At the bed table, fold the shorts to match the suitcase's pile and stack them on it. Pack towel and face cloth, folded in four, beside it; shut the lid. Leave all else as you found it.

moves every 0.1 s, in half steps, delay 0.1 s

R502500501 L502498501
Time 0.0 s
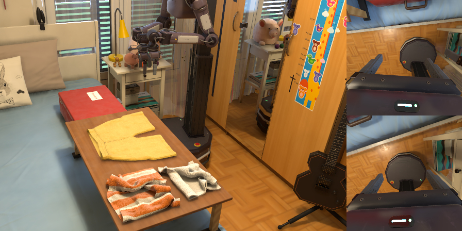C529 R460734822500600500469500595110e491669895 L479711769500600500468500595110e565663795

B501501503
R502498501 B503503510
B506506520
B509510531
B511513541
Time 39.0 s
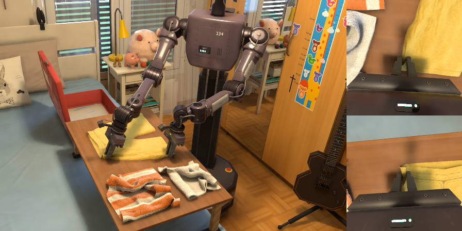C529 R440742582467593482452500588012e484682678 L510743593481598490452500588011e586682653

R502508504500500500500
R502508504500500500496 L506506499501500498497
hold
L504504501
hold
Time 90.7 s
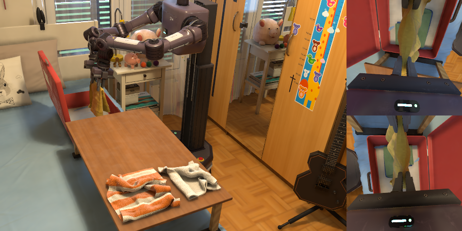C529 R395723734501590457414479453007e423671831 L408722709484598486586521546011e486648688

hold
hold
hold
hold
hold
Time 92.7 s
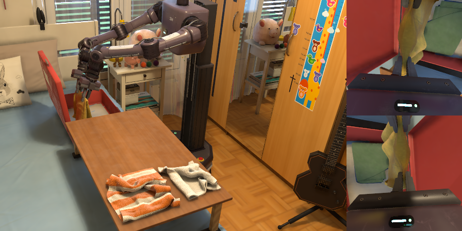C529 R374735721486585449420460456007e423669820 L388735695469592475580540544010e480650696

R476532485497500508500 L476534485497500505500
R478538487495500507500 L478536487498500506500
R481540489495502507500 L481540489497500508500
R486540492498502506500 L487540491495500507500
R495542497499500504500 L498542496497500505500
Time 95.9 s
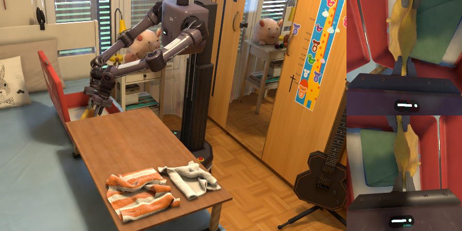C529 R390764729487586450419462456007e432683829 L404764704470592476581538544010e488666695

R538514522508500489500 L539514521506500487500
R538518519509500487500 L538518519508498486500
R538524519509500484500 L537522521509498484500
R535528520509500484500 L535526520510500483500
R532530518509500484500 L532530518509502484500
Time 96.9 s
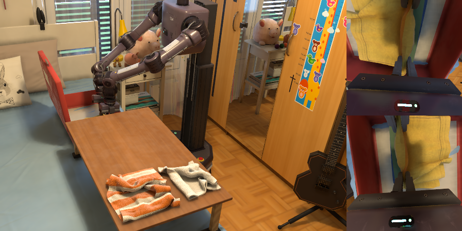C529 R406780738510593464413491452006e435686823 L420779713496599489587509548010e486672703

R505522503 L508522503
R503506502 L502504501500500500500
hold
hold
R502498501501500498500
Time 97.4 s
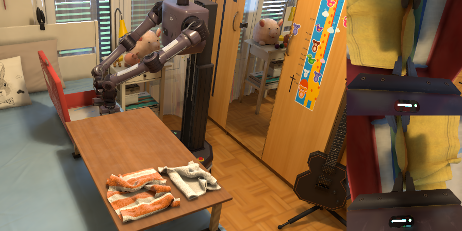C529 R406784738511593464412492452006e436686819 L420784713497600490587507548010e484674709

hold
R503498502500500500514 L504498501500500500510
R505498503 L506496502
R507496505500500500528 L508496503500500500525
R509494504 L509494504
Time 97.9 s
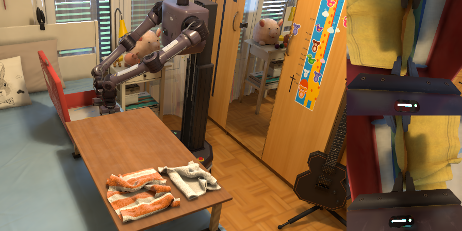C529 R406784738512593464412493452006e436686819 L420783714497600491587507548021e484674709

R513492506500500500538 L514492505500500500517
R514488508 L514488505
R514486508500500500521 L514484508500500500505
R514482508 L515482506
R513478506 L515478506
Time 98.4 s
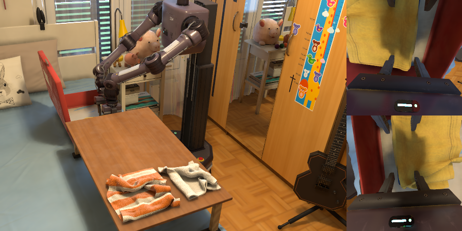C529 R409782740512593464412493452050e436687824 L423781715498600490588507548050e487674704

R513472506 L513472506
R514466508 L513466506
R513456506 L513456506
R511446505 L514448505
R507438505 L508438503e501472474
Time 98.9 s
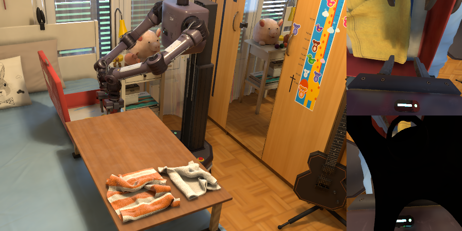C529 R412772742512593464412493452050e435687831 L426772717497600490587507548050e490671697

R503434502e481482509 L503434502
R500438500 L502440501
R501448498 L503450500
R503470500 L503468500
hold
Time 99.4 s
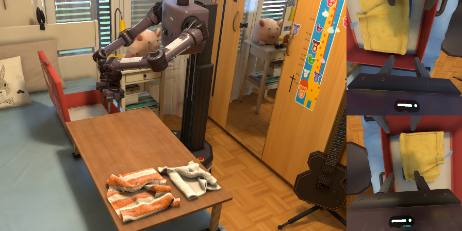C529 R413757742512593464412493452050e432684836 L427756717497600490587507548050e490665691

R502498501
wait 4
R503500500
hold
hold
hold
R502494501 L503494500
R502486501e497486493 L503484500e499486502
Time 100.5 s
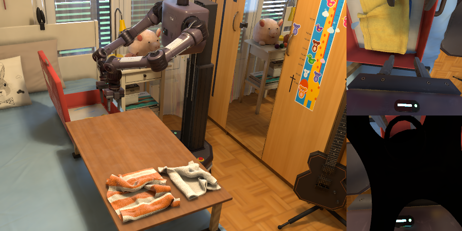C529 R413757742512593464412493452050e432683835 L427756717498600491587507548050e490664690

R502474501e497472493 L503472500e498474503
R502464501e499462494 L502464501e498464503
R502454501e499458494 L503456502e498460503
R503446500e497456493 L502448501e497454500
R503450500e497456493 L503450500e497456500
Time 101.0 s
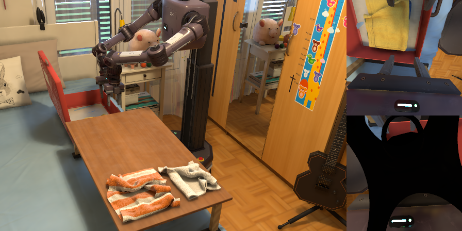C529 R413747742512593464412493452050e431676836 L427747717497600491587507548050e490657690

R502456501e499458494 L503456500e499460502
R502460501e499458494 L503460500e498460503
R502458501e499458494 L502458501e498460503
R502456501e499458494 L502456501e498460503
R502460501e500458493 L503460502e498460503
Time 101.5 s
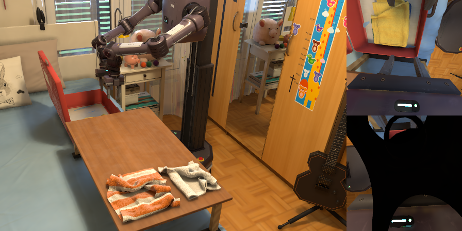C529 R413735742512593464412493452050e431664836 L427735717498600491587507548050e490645690

R503460502e500458493 L503460500e498458503
R504458501e500458493 L503458500e498458503
R503456500e497456493 L503456500e498458503
R502458501e497456493 L502456501e498458503
R502456501e497458493 L502456501e498458503
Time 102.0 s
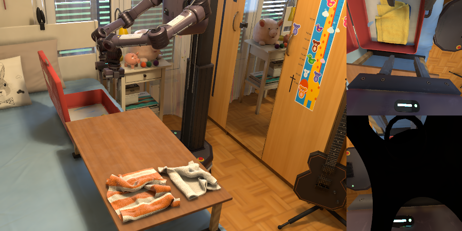C529 R413724742512593464412493452050e431653836 L427723717498600491587507548050e490633690

R502458501e500460493 L502458501e498460503
R502458501e500458493 L503458500e498460503
R503456500e499456492 L503456500e498458503
R503456500e499456492 L503458500e498458503
R502462501e500458493 L502462501e497458505
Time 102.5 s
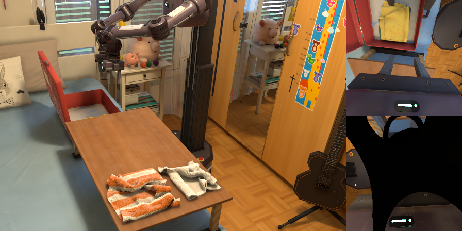C529 R413711742512593464412493452050e431639836 L427711717498600491587507548050e490620690

R503470502e501460491 L503468502e495462507
R504480501e501472491 L503478502e497474505
R503490500
hold
hold
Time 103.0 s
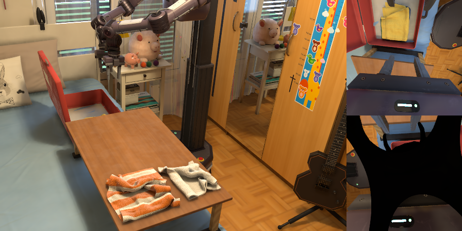C529 R413707742512593464412493452050e432633836 L427706717498600491587507548050e490614690

hold
L503496500
hold
B500502500
B500507500
B500513500
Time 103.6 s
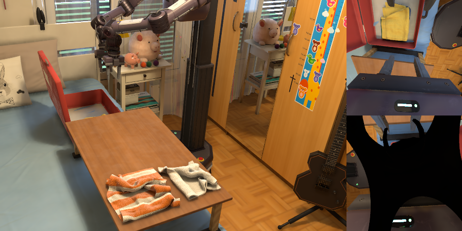C529 R413707742512593464412493452050e432634835 L427706717498600490587507548050e491614689

B500518500
B500523500
B500528499
B500532499
B500536499
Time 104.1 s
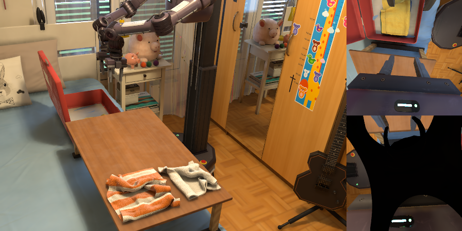C529 R418707732512593464412493452050e437634826 L432706708498600490588507548050e495614680

B500541500
B500546500
B500549500
B500553499
B500556499
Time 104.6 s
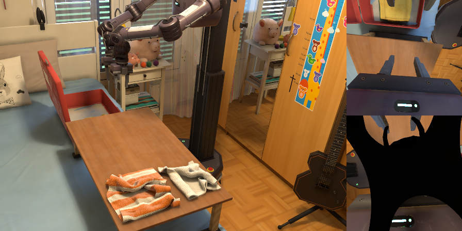C529 R429707712512593464412493453050e448634806 L443706687498600490588507548050e506614660

B500559499
B500561499
B500563499
B500565499
B500567499
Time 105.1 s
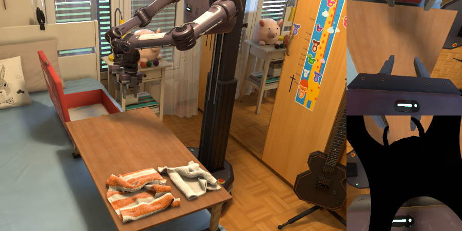C529 R444707684512593464412493453050e464634777 L458706659498600490588507547050e521614632

B500568499
B500569500
B500569500
B500569499
B500568499
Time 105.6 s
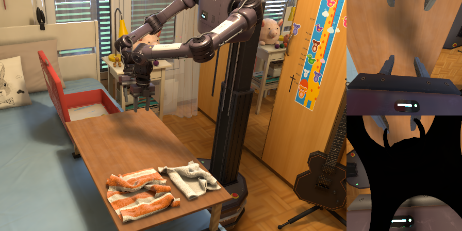C529 R464707647512593464412493453050e485634738 L477706623498600491588507547050e542614592

B500567499
B500566499
B500564499
B500561499
B500559499
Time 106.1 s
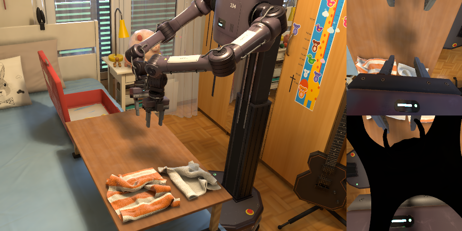C529 R479707619511593464412493454050e499634712 L493706594497600491588507547050e556614566

B500556499
B500553500
B500550500
B500546499
B500542499
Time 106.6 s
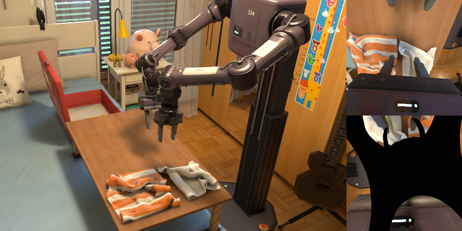C529 R493707592511593464412493454050e513634686 L507706567497600491588507547050e570614539

B500537500
B500533500
B500528499
B500523499
B500518500
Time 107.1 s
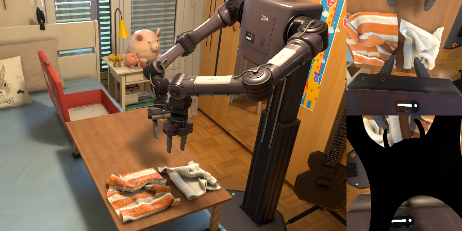C529 R502707574511593464412493454050e523634668 L516706549497600491588507546050e579614522

B500513500
B500508500
hold
hold
hold
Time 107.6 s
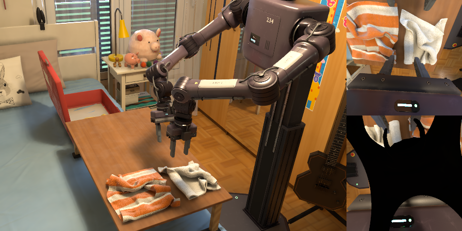C529 R505707569511593464412493454050e526634663 L519706544497600491588507546050e581614516

R502504501 L502504501
R503518500e500518493 L503518500e497518505
R504534501e499534494 L503534500e498536503
R503544500e499542494 L503544500e497544505
R500542500e499540492 L502542501e497542505
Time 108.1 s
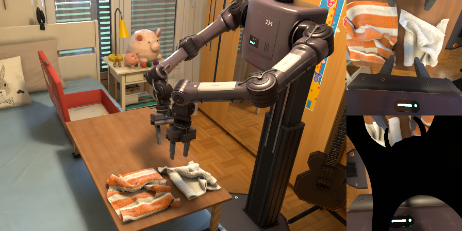C529 R505713570511593464412493454050e526640663 L519712544497600491588507546050e581621517

R502536501e497538493 L502536501e498540503
R502522501e496530495 L502522501e497530500
hold
hold
hold
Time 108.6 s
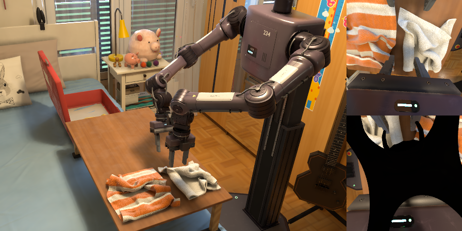C529 R505720569511593464411493454050e525646663 L518719544497600491588507546050e581627516

R504500501 L504500501
hold
R497500498502496501497 L507500490499498504494
R486502495509486501497 L515500472498492513500
R480504491515480503500 L521500456498486520488
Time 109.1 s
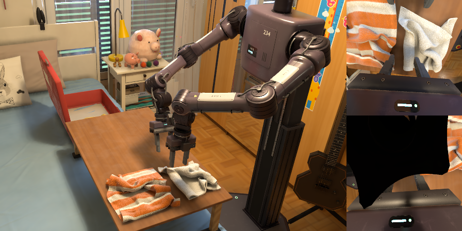C529 R504720569512593465413493452050e525646662 L519719543495599490588509548050e582627515

R478506487517478504500 L522500452498486523500
R478510489515478503500 L520502455498486523481
R479512495514478505500 L517504458498486520500
R480514498514478505500 L514506463497486522497
R481516496513476506497 L510510465494486523500
